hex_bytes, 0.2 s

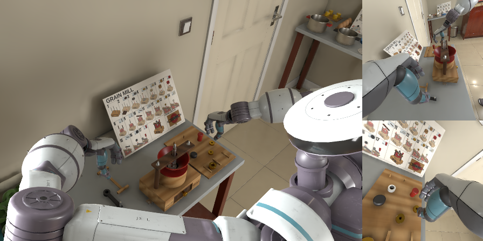R 282 1148 1254, 0 100 0, -50 0 87, 29, tips 22 36 151, 33 86 154, 9 85 153. L -150 987 856, 29 95 -8, -28 0 -96, 56, tips 21 -20 153, 30 -97 155, 5 -96 155. Base. Camera 1992, 7 65 76, 99 -11 0

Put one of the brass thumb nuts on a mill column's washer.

7CE81A9097F87F981AA857F8797816801823808800832819800800800800800800876800800800800800800800800800800800800
